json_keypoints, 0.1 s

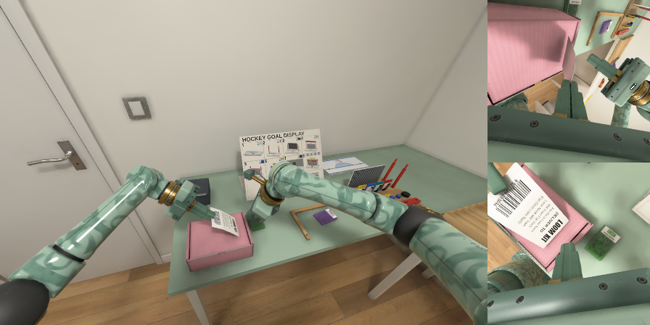R 497 -126 135, 28 37 -89, 82 -58 1, 0. L 502 -1 164, -28 -76 -59, 0 -61 79, 0. Base. Camera 158 -22 578, 81 -20 -55, -24 -97 0
{"right": {"points": [463.9, -171.0, 241.1, 489.2, -120.4, 134.8, 505.5, -132.0, 135.0]}, "left": {"points": [535.2, 90.0, 234.9, 502.0, -7.4, 172.4, 501.9, 4.9, 156.5]}, "base": [0.0, 0.0, 0.000]}

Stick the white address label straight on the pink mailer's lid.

{"right": {"points": [463.9, -170.9, 241.3, 489.2, -120.4, 134.9, 505.5, -132.0, 135.2]}, "left": {"points": [535.8, 101.1, 218.5, 502.3, 3.9, 155.8, 502.3, 16.2, 140.0]}, "base": [0.0, -0.1, 0.000]}
